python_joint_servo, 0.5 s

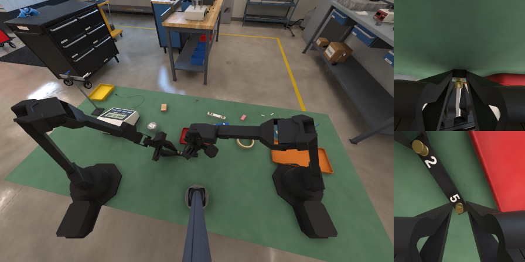R joints 73 36 74 0 71 -164, 211 11 880, 0 -1 -100, 84 -55 1, 21. L joints 45 16 140 109 44 -152, 222 115 865, -11 -82 -56, 99 -13 0, 19. Head 0 55. Camera -88 0 1508, 57 0 -82, 0 -100 0
right.servo_j([1.269, 0.625, 1.294, -0.006, 1.231, -2.866])
right.gripper.move(0.021)
left.servo_j([0.792, 0.271, 2.441, 1.908, 0.767, -2.654])
left.gripper.move(0.019)
head.move(0.000, 0.960)

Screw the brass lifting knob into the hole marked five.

right.servo_j([1.269, 0.625, 1.294, -0.005, 1.231, -2.911])
right.gripper.move(0.006)
left.gripper.move(0.009)
